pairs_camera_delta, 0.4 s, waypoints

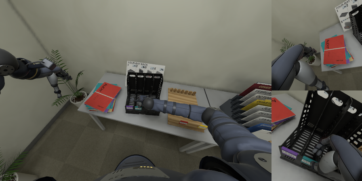R 29 116 758, -25 61 75, 9 -75 65, 24, tips 14 27 125, 24 66 126, 6 66 126, -10 40 66, -21 39 60. L -348 -23 442, 0 66 75, 10 75 -66, 96, tips 15 12 123, 21 -106 124, 4 -106 125, -12 -107 122, -28 -104 102. Base. Head -6 49. Camera 1561, 0 -66 -75

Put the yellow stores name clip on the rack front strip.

R: position x=+70 y=-11 z=-2 rotation rx=-0.3 ry=+1.7 rz=+1.7 grip=+1 thumb thumb_x=+0 thumb_y=+0 thumb_z=+0 index index_x=+0 index_y=+0 index_z=+0 middle middle_x=+0 middle_y=+0 middle_z=+0 little little_x=+0 little_y=+0 little_z=+0 | L: position x=+0 y=+0 z=+0 | base forward=+0 left=+0 turn_left=+0.0 | head pan=+0.1 tilt=+0.0
